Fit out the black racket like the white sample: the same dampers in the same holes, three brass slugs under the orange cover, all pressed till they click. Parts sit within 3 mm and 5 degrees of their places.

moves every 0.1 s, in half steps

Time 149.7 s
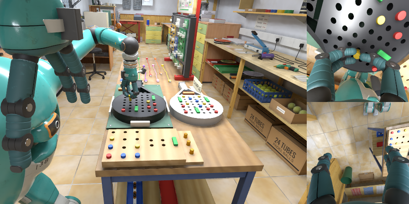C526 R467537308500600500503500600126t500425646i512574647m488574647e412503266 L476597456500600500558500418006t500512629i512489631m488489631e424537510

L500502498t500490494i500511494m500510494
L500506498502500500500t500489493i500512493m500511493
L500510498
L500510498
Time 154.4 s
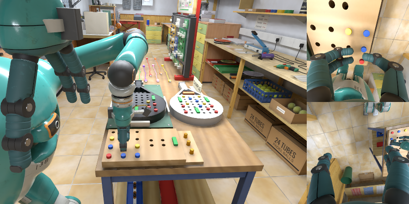C526 R467537308500600500503500600126t500425646i512574647m488574647e412503266 L479602373500600501512501401018t500518630i512483631m488483630e482534447

L502534478498506498500
L499520494
hold
hold
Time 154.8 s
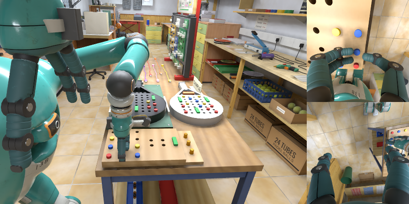C526 R467537309500600500503500600126t500425646i512574647m488574647e412503266 L479607370500600500510500400018t500518630i512483631m488483630e483537444

L500506500
L500514500
L500518500e501504494
L498516500t500495500i500504500m500504500e500498496
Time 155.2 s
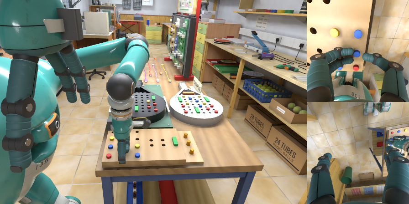C526 R467537309500600500503500600126t500425646i512574647m488574647e412504266 L479608370500600500510500400018t500518630i512483631m488483630e483537444

L498510500i500505500m500505500e502504498
L500504502t500495500i500505500m500505500e500502500
Lt500496500i500505500m500505500
Li500505500m500505500
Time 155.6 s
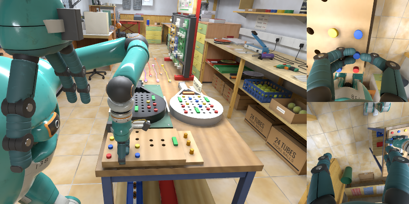C526 R467537309500600500503500600126t500425646i512574647m488574647e412503266 L479610371500600500510500400008t500513630i512488631m488488631e483537444

L500502500t500501499i500501499m500501499
Lt500498497i500503498m500503498
Lt500494495i500505496m500505496
Lt500493496
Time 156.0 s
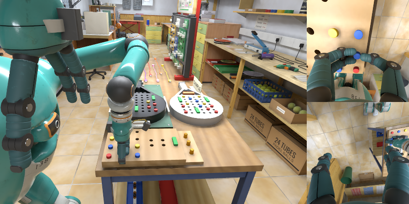C526 R467537309500600500503500600126t500425646i512574647m488574647e412503266 L479610371500600500510500400007t500513629i512489630m488489630e483537444

Li500506497m500506497
L500498500t500493497
L500490500
L500482500i500507497
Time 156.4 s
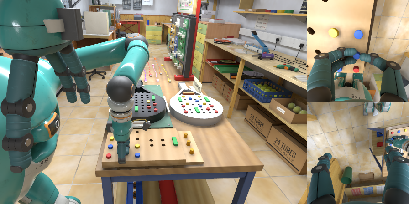C526 R467537308500600500503500600126t500425646i512574647m488574647e412503266 L479610371500600500510500400006t500512628i512489630m488489630e483537444

L500474500
L500466500
L501454510
L503446524
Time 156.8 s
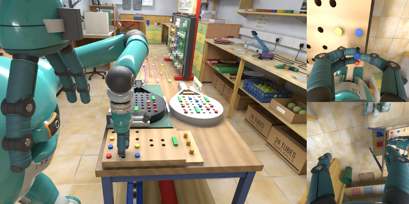C526 R467537308500600500503500600126t500425646i512574647m488574647e412503266 L479604371500600500510500400006t500512628i512489631m488489630e482533446

L506450552
L509462580
L510478595
L509490600
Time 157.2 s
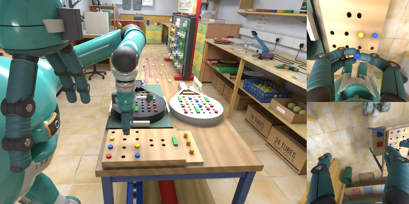C526 R467537309500600500503500600126t500425646i512574647m488574647e412503266 L481593387501600500510499400006t500512628i512489631m488489630e477531462

L509496602e453502591
L509500604e445502590
L509500604
L511500603
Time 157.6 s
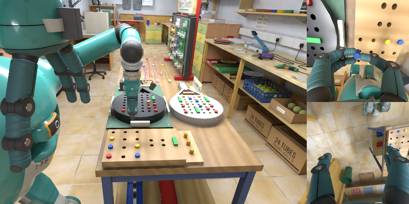C526 R467537308500600500503500600126t500425646i512574647m488574647e412503266 L483593407501600499510499400006t500512628i512489631m488489630e465532483

L511500601
L509500604
L509500604
L511500601
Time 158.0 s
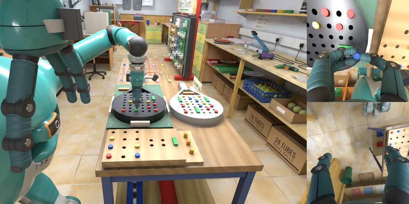C526 R467537309500600500503500600126t500425646i512574647m488574647e412503266 L486593433500600499510499400006t500512628i512489631m488489630e449535499

L511500601
L511500601
L510504595
L507512584
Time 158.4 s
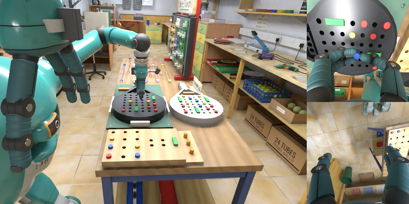C526 R467537309500600500503500600126t500425646i512574647m488574647e412503266 L488593455501600499510499400006t500512628i512489631m488489630e434537507

L504520558
L503522532
L503514512502500500500
hold
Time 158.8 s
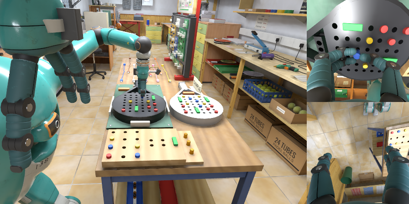C526 R467537309500600500503500600126t500425646i512574647m488574647e412503266 L489597464500600500510500400006t500512628i512489631m488489630e429538509

L500500500
hold
Lt500492497i500509495m500508496
L500504500t500490495i500511493m500510494
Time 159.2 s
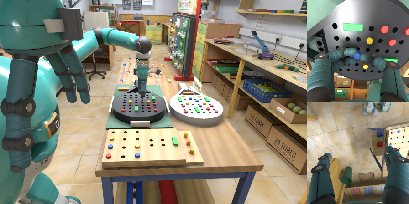C526 R467537309500600500503500600126t500425646i512574647m488574647e412503266 L489597464500600500510500400006t500512629i512489631m488490630e429538509

L500510498t500489494
L500512498i500512493m500511494
L500510500
L500510500
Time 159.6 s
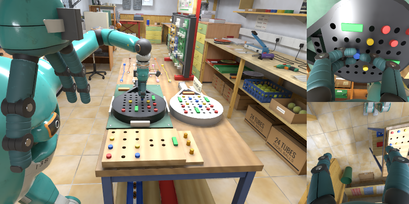C526 R467537309500600500503500600126t500425646i512574647m488574647e412503266 L489600464501600500510500400006t500512629i512489631m488490631e430538509

L498510500m500511493
L500510498
L500510498
L500510498
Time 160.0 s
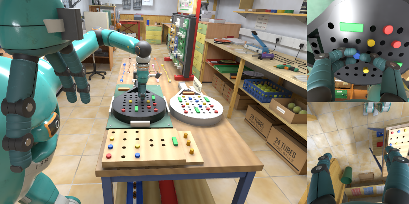C526 R467537309500600500503500600126t500425646i512574647m488574647e412503266 L489602464500600500510500400006t500512629i512489631m488490631e430539509

L500510498
L500510498
L500510498
L500510498
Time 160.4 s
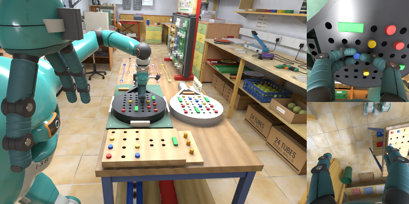C526 R467537309500600500503500600126t500425646i512574647m488574647e412503266 L489604464500600500510500400006t500512629i512489631m488490631e430539509

L500510498
L500514500
L500518500
L500518500
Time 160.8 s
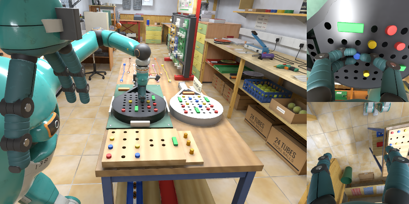C526 R467537308500600500503500600126t500425646i512574647m488574647e412503266 L489604464501600501510500400006t500512629i512489630m488490630e430539509

Lt500487493i500511495m500511495
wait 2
L500508500t500492496i500507497m500507497
L500500500t500499500i500502500m500501500
L500498498t500501500i500499500m500499500
L500496498t500503500i500497500m500497500
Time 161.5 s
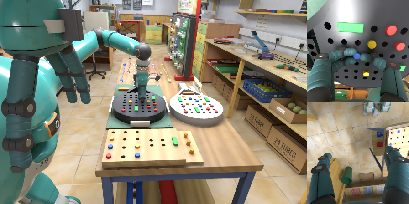C526 R467537309500600500503500600126t500425646i512574647m488574647e412503266 L489604464500600500510500400007t500513629i512488631m488489630e430539509

L500488500t500504500i500496500m500496500
L500478498t500504499i500496499m500496499
L496474484500496500500t500502500i500497500
L492472465500492500500t500501500m500497500
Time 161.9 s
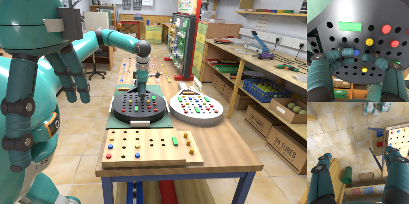C526 R467537309500600500503500600126t500425646i512574647m488574647e412503266 L489601463501600500510500401015t500517629i512485630m488485630e430539509

L485478435500486500500t500501501e531488485
L478488412500480500500
L475494400500474500500i500499500
L473500398500472502500
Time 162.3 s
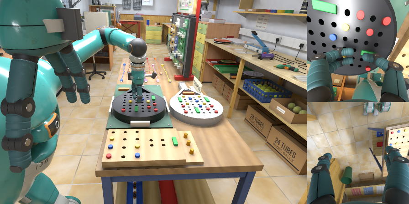C526 R467537308500600500503500600126t500425646i512574647m488574647e412503266 L485597447501600501522500403018t500518629i512484630m488483630e440537504

L473502396500472500500
L475502396498470500500e573484448
L475500396498468500500
L473500396498468500500
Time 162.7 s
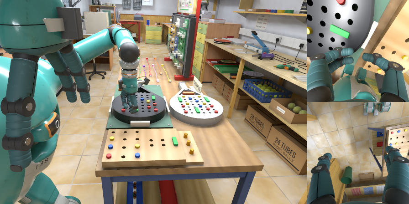C526 R467536309500600500503500600126t500425646i512574647m488574647e412503266 L479597424500600501544500410018t500518630i512483630m488483630e456534492

L473500396498470500500
L475500396500470500500e567480410
L475504396500470500500e560478401
L475508400498472500500e550484400
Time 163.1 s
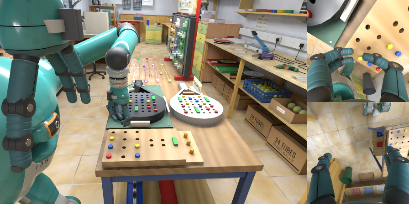C526 R467537308500600500503500600126t500425646i512574647m488574647e412503266 L472598398500600501565501424018t500518630i512483630m488483630e471530472

L476520408498476500500
L480532424498480500500
L489536451498486500500
L496534478498492500500
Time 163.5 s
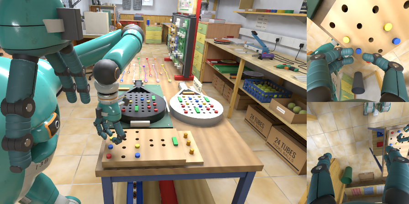C526 R467537308500600500503500600126t500425646i512574647m488574647e412503266 L467604382500600501576500435018t500518630i512483630m488483630e479530454

L499520494
hold
L498500502500500500500
hold
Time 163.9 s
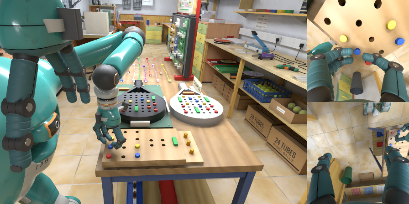C526 R467537309500600500503500600126t500425646i512574647m488574647e412503266 L467606381500600500577500436018t500518630i512483630m488483630e480532453

L500502500
L502508500
L500514500
L500518500
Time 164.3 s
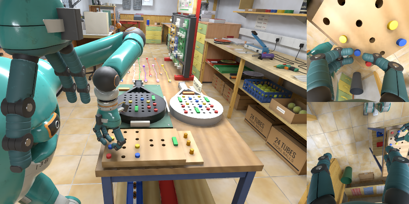C526 R467537309500600500503500600126t500425646i512574647m488574647e412503266 L467608381500600500577500436018t500518630i512483630m488483630e480533453

L500518500t500495500i500504500m500503501
L500512500i500505500m500504501
Lt500495500i500505500m500505500
Lt500496500i500505500m500505500
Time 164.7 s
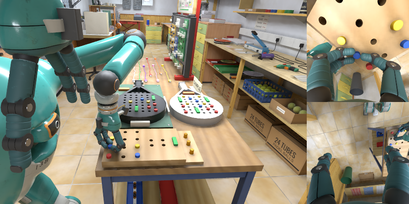C526 R467537309500600500503500600126t500425646i512574647m488574647e412503266 L467610381500600500577500436010t500514629i512487631m488486631e481534452

Lt500499500i500505500m500505500
Lt500502500i500499500m500505500
L500502500t500500499i500501499m500501499
Lt500495497i500503498m500502498
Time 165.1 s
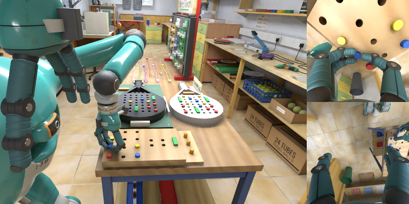C526 R467537309500600500503500600126t500425646i512574647m488574647e412503266 L467610381500600500577500436008t500514630i512488631m488490631e481534452

Lt500493496i500505497m500503497
Lm500503498
L500500500t500495498i500505498m500504498
L500492500
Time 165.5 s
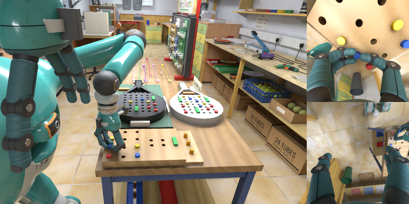C526 R467537309500600500503500600126t500425646i512574647m488574647e412503266 L467610381500600500577500436006t500512629i512489630m488490630e481534452

L500482500
L500472500
L500464502e488474505
L503454510500504500500
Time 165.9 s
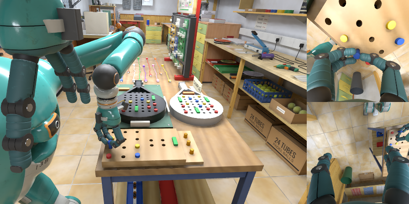C526 R467537309500600500503500600126t500425646i512574647m488574647e412504266 L467606381500600500577500436006t500512629i512488631m488490630e479531453

L509446523500510500500
L517450548500516500500
L524462572500520500500
L528478590500524500500
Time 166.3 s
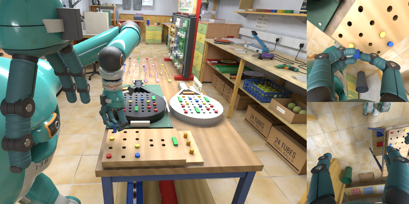C526 R467537308500600500503500600126t500425646i512574647m488574647e412504266 L470595389500600500571500429006t500512629i512488631m488490630e474528466

L531490599502526500500e450512596
L533496601502528500500e443514591
L533500601502530502500e441518585
L531500603502530502500i500506497
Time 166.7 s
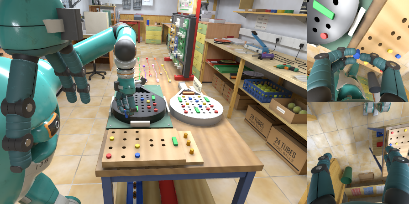C526 R467537308500600500503500600126t500425646i512574647m488574647e412503266 L478593414500600500552500415006t500512629i512488631m488490630e462531486

L533500601500528500500t500494497i500507496m500505497
L533502601500528500500t500496498i500506497m500504498
L533500601502526500500
L530504595502524500500t500495498i500506496
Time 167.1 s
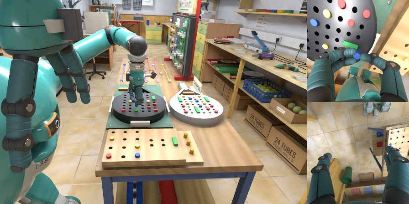C526 R467537309500600500503500600126t500425646i512574647m488574647e412503266 L485593436500600500534500406006t500512629i512489631m488490630e447536500

L527512584500520500500i500507496
L518520558500514500500
L510522533502508498500
L505514513502504498500t500494497m500505497
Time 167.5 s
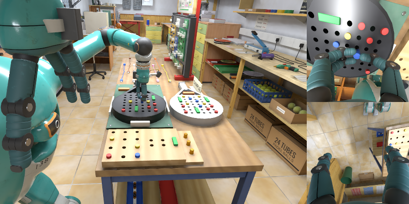C526 R467537309500600500503500600126t500425646i512574647m488574647e412503266 L490596449500600500523500403006t500512629i512489631m488490630e440538505

hold
hold
hold
L500504498t500491495i500510494m500508496
L500508498t500490494i500511493m500508495
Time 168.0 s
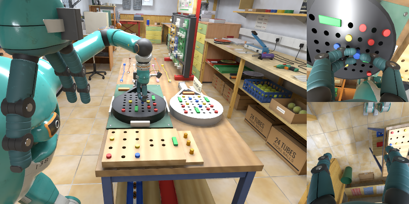C526 R467537309500600500503500600126t500425646i512574647m488574647e412503266 L490597450500600500522500402006t500512629i512489631m488490630e440538505

L500510498m500509495
L500510498t500489494i500512493
L500512500t500491495i500511494m500508496
L500512500t500492496i500510495m500507497
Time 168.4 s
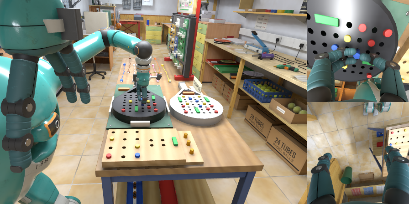C526 R467537309500600500503500600126t500425646i512574647m488574647e412503266 L490600450500600500522500402006t500512629i512489631m488490630e440539505

L500510500i500510494m500507496
L500508498
L500510498
L500510498
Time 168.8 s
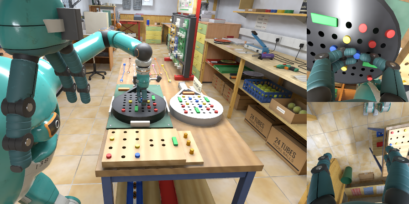C526 R467537309500600500503500600126t500425646i512574647m488574647e412503266 L490602450500600501522500403006t500512629i512489631m488490631e440539505

L500510498t500490495i500511494m500508496
L500510498t500490494i500511493m500508495
L500510498t500489493i500512492m500510494
L500510498t500488493i500513492
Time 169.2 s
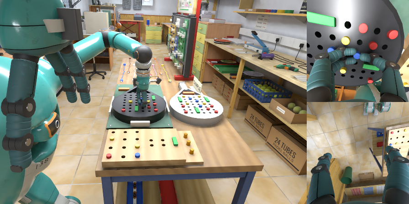C526 R467537309500600500503500600126t500425646i512574647m488574647e412503266 L490604450500600501522500403006t500512629i512489631m488490631e441540505

L500512498
L500516498
L500518498
L500518498t500488492i500512495
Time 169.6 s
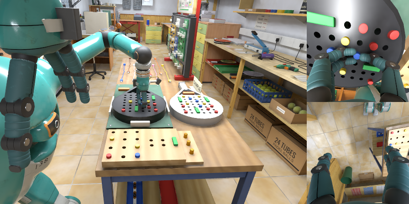C526 R467537309500600500503500600126t500425646i512574647m488574647e412503266 L490605450501600501522501403005t500512628i512488630m488490630e441540505

L502500500500500500500
L500500500
L500502498498500500500
hold
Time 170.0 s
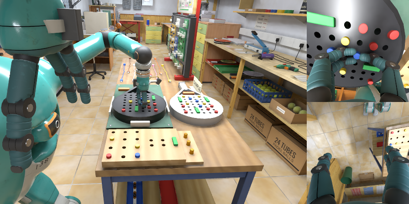C526 R467537309500600500503500600126t500425646i512574647m488574647e412503266 L490604450501600501522501403005t500512629i512489630m488490630e441540505

hold
L500502498
Lt500489493i500511495
Lt500494497i500506498m500505498
L498500498t500501500i500501500m500500501
Lt500502500i500498500m500498500
L498500498t500503500i500497500m500497500
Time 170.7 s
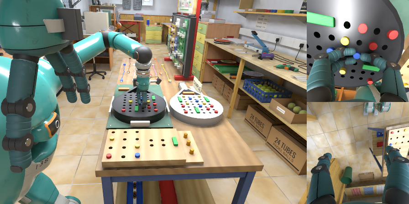C526 R467537309500600500503500600126t500425646i512574647m488574647e412503266 L490604449501600500522500402008t500513629i512487631m488489630e441540505

L498494498t500504500i500496500m500496500
L500486500500500502500t500502500i500498500m500497500
L505476493t500508500i500491500m500491500
L514472478500502500500t500515500i500484500m500484500
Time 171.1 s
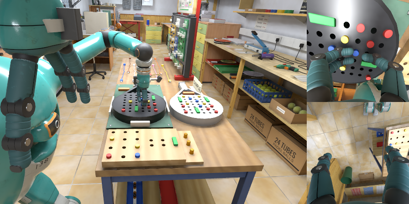C526 R467537309500600500503500600126t500425646i512574647m488574647e412503266 L491601448500600500522500402021t500520629i512481631m488482630e441539505

L524476457t500516501i500485500m500484500
L537484436500504500500
L546492423500506500500
L549498414500506500500e578498439
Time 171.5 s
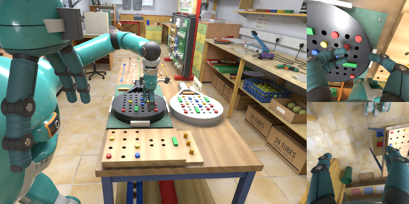C526 R467537309500600500503500600126t500425646i512574647m488574647e412503266 L499597433500600500518500402047t500533630i512469631m488469631e454540496

L549500412500506500500m500499500
L549500414500506498500
L549502414500506498500t500499499
L549502412500506500500
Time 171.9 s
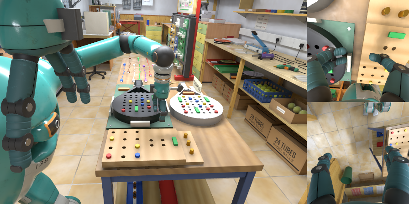C526 R467537309500600500503500600126t500425646i512574647m488574647e412503266 L510598414500600501514501401047t500533630i512468631m488469631e470540480

L549504414500506500500
L549508414498506498500
L542518423498504498500
L535530436500504498500
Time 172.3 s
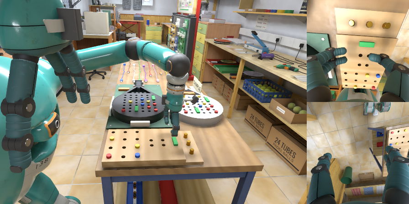C526 R467537308500600500503500600126t500425646i512574647m488574647e412503266 L519600396499600500510500401047t500532629i512468631m488469631e481543462

L526536457500504498500e519512452
L512534479
L503522494
hold
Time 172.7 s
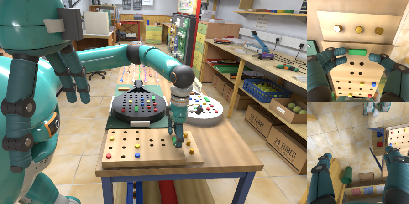C526 R467537309500600500503500600126t500425646i512574647m488574647e412503266 L522607391500600500509500400047t500532629i512468631m488469631e483546455

hold
L500500500
L500506500
L500514500
L500516500
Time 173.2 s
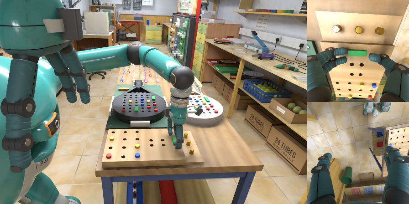C526 R467537309500600500503500600126t500425646i512574647m488574647e412503266 L522608391500600500509500400047t500532629i512468631m488469631e483547455

L500514500
L500510500
hold
hold
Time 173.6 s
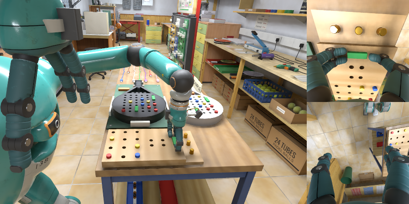C526 R467537309500600500503500600126t500425646i512574647m488574647e412503266 L522610391500600500509500400047t500532629i512468631m488469631e483548455

L500500500500502500500t500496500i500505500m500505500
hold
Lt500493500i500505500m500505500
Lt500499500i500502500m500502500
Lt500498499i500502499m500502499
